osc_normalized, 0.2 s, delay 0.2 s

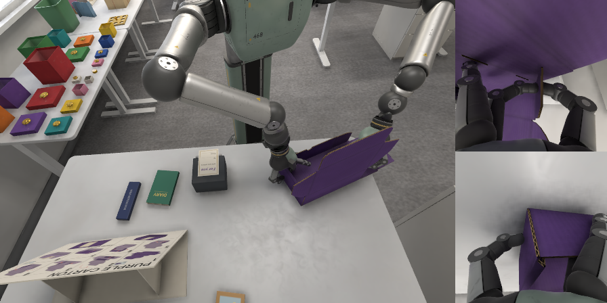R 509 -112 817, 17 17 -97, -30 95 11, 16, tips 0 -20 127, 23 98 133, 0 14 127, -23 91 139. L 575 144 821, 36 -44 -82, 76 64 -1, 0, tips 0 21 126, 23 -91 139, 0 4 125, -23 -88 141. Base. Camera 844 -373 1566, -57 11 -81, 33 94 -11

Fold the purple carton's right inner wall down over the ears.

[0.000, -0.002, -0.002, 0.000, 0.000, 0.000, 0.75, 0.000, -0.017, 0.006, 0.000, 0.000, 0.000, 0.000, 0.026, 0.009, 0.000, -0.013, 0.006, 0.000, 0.000, 0.000, 0.000, 0.000, 0.000, 1.00, 0.000, 0.000, 0.000, 0.000, 0.000, 0.000, 0.000, 0.000, 0.000, 0.000, 0.000, 0.000, 0.000, 0.000, 0.000]
